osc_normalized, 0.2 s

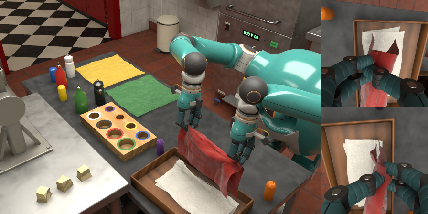R 581 -92 193, 11 0 -99, -99 -3 -11, 0, tips 0 6 141, 12 17 144, -12 16 145. L 582 119 203, 7 0 -100, 100 3 7, 0, tips 0 -7 140, 12 -10 144, -12 -7 145. Base. Camera 1233 515 902, -55 -61 -57, -75 66 0

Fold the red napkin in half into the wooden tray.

[0.125, -0.001, -0.019, 0.002, -0.028, -0.001, 1.00, 0.000, 0.000, 0.000, 0.000, 0.000, 0.000, 0.000, 0.000, 0.000, 0.118, 0.001, -0.034, 0.002, -0.026, 0.013, 1.00, 0.000, 0.000, 0.000, 0.000, 0.000, 0.000, 0.000, 0.000, 0.000, 0.000, 0.000, 0.000]
